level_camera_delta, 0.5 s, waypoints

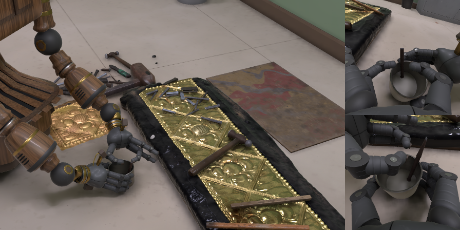R -182 1098 1317, 71 45 54, 61 1 -79, 87, tips 0 -59 145, 23 45 147, 0 46 147, -23 45 147. L -152 1050 1321, 34 31 -89, -91 -13 -39, 26, tips 0 23 129, 23 -103 129, 0 -21 131, -23 -103 129. Camera 1136, 0 54 84, 100 0 0

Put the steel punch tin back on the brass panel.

R458454467500500500539t500482500i500524501m500526500r500523501 L480489538530524497499t500500500i500500500m500500500r500500500
